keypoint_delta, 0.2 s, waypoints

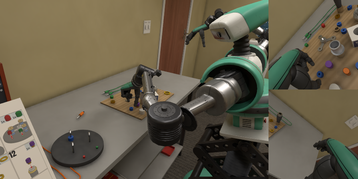R 422 196 1252, 0 100 0, -82 0 58, 96, tips 15 -12 123, 21 106 124, 4 106 125, -13 107 122, -28 104 102. L 6 439 842, 0 100 0, 61 0 -79, 26, tips 15 -18 124, 15 -75 125, 6 -43 74, -10 -40 65, -22 -39 59. Base. Camera 496, 2 40 92, 100 -4 0

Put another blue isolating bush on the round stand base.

R500500500 L499502499504501497499501504t500500500i499500500m500500500r500500500l500500500 B500500500
